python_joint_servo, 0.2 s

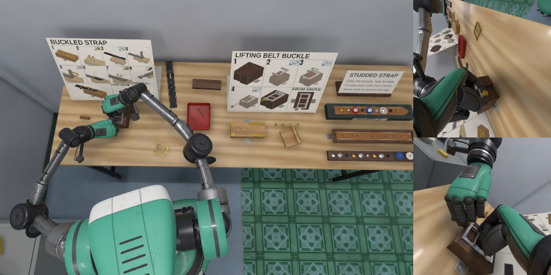R joints 91 1 -65 48 105 -67 -55, 603 148 61, -1 26 -97, -3 97 26, 0, tips 21 44 81, 17 51 125, 6 43 74, -10 40 66, -22 38 60. L joints 64 58 -45 112 86 -63 -73, 560 160 52, 62 -1 -78, 18 98 13, 3, tips 15 -33 124, 16 -59 125, 7 -44 69, -10 -40 61, -21 -40 55. Torso joints 168. Base. Camera 121 -187 1149, 28 -5 -96, -16 -99 1
right.servo_j([1.593, 0.016, -1.135, 0.829, 1.837, -1.164, -0.960])
right.gripper.move(0.000)
right.move_thumb(0.021, 0.044, 0.081)
right.move_index(0.017, 0.051, 0.125)
right.move_middle(0.006, 0.043, 0.074)
right.move_ring(-0.010, 0.040, 0.066)
right.move_little(-0.022, 0.038, 0.060)
left.servo_j([1.124, 1.014, -0.779, 1.951, 1.502, -1.100, -1.270])
left.gripper.move(0.003)
left.move_thumb(0.015, -0.033, 0.124)
left.move_index(0.016, -0.059, 0.125)
left.move_middle(0.007, -0.044, 0.069)
left.move_ring(-0.010, -0.040, 0.061)
left.move_little(-0.021, -0.040, 0.055)
torso.move(0.168)
base.move(0.000, 0.000, 0.000)

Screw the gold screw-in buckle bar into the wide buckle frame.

right.servo_j([1.593, 0.013, -1.136, 0.823, 1.836, -1.164, -0.963])
right.move_index(0.015, 0.055, 0.126)
left.servo_j([1.286, 0.903, -0.937, 2.003, 1.184, -1.346, -1.155])
left.gripper.move(0.000)
left.move_thumb(0.016, -0.042, 0.121)
left.move_index(0.017, -0.051, 0.123)
left.move_middle(0.007, -0.044, 0.066)
left.move_ring(-0.010, -0.040, 0.059)
left.move_little(-0.021, -0.040, 0.053)
